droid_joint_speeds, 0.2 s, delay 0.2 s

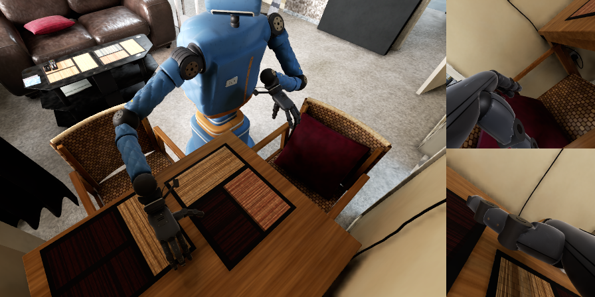R joints 12 70 4 82 68 -28 1, 604 -637 26, 41 -7 -91, 90 -14 41, 51, tips 116 36 57, 29 102 125, 6 107 125, -18 107 121. L joints 48 19 -70 139 -11 -114 66, 438 51 14, 26 0 -97, -97 0 -26, 96, tips 17 13 122, 29 -106 123, 6 -107 125, -18 -107 121. Torso joints 193. Camera 842 -641 757, -49 38 -79, 63 77 -1

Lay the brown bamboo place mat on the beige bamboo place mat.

[0.75, -0.29, -0.11, -0.95, 0.57, -0.34, -1.22, 0.46, 0.000, 0.000, 0.000, 0.000, 0.000, 0.000, 0.000, 0.000, 0.000, 0.000, 0.000, 0.000, 0.00, 0.00, 0.00, 0.00, 0.00, 0.00, 0.00, 0.00, 0.000, 0.000, 0.000, 0.000, 0.000, 0.000, 0.000, 0.000, 0.000, 0.000, 0.000, 0.000, 0.000]
